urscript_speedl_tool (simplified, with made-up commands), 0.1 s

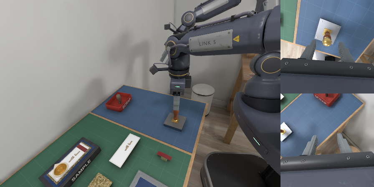R 107 264 693, -57 79 -23, -35 2 94, 50. L 111 337 419, 0 100 0, 27 0 96, 56. Base. Camera 456, -6 55 83, 99 11 0

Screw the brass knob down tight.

right: speedl(in_tool([0.000, 0.000, 0.000, 0.00, 0.00, 0.00]), a=5)
right: rq_move(140)
left: speedl(in_tool([-0.063, -0.023, -0.195, 0.02, -0.03, 0.01]), a=5)
left: rq_move(101)
set_base([0.000, 0.000, 0.00])
